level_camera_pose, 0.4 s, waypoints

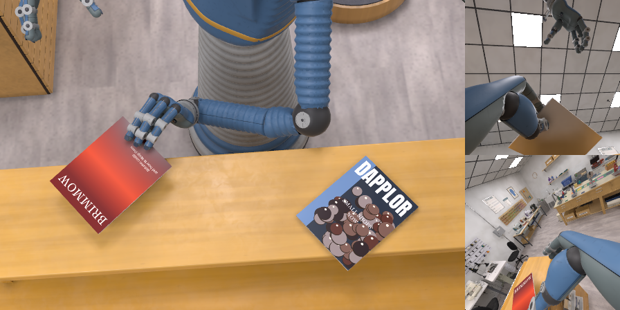R -509 1434 976, 29 45 -85, -96 18 -23, 154, tips 26 -17 196, 37 167 198, 7 168 200, -22 168 194. L -354 1689 754, -51 -24 -83, -13 97 -20, 0, tips 27 -61 197, 38 -87 201, 7 -86 200, -22 -85 193. Camera 1778, -4 92 38, 100 5 0
R373858494529545415404518477154t500500500i500500500m500500500r500500500 L412922438449476417487597480000t500500500i500500500m500500500r500500500

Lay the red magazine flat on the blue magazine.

R373859494529545415404518477154 L413922438449474418486597478000t502472489i498521491m501509496r501502499
